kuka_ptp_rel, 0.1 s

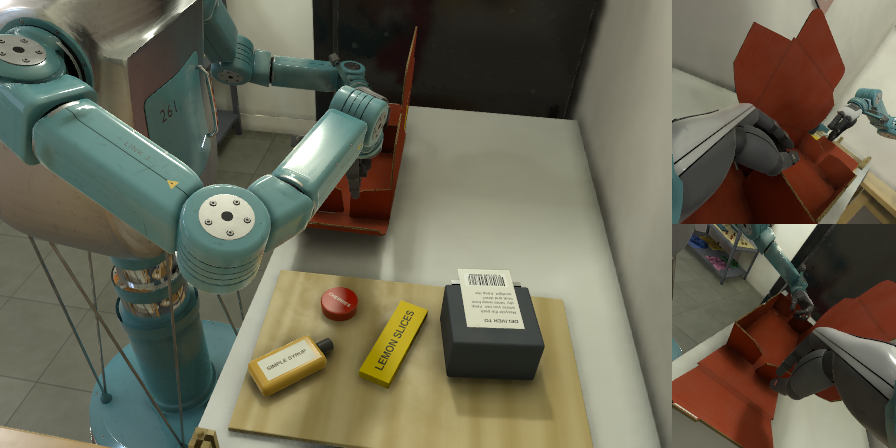R joints 75 23 -77 101 81 -60 -19, 425 32 104, 0 1 -100, -1 100 1, 0, tips 15 36 125, 16 58 126, 6 44 75. L joints 1 36 10 81 125 -78 -20, 389 288 76, -21 -96 -19, -96 23 -14, 7, tips 19 -38 123, 21 -60 125, 5 -61 125. Torso joints 288. Base. Camera 548 -770 675, -15 76 -63, 98 19 -1

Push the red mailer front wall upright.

R: PTP_REL {A1 -0.76, A2 3.84, A3 1.63, A4 3.07, A5 1.87, A6 1.17, A7 -1.50}
R: GRIP(0.9)
L: GRIP(11.7)
